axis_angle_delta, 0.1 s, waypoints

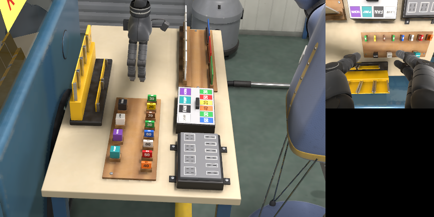R 659 112 204, 0 0 -100, -5 100 0, 94, tips 0 -64 177, 15 53 178, -15 53 178. Camera 387 1488 1067, 11 -80 -59, -99 -16 3

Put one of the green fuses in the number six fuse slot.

position: -1.0 1.5 -1.5; rotation: 0.04 0.07 -1.00 3.1; gripper: 7.6; thumb: 0.0 0.9 0.0; index: 0.0 -1.2 0.0; middle: 0.0 -1.2 0.0
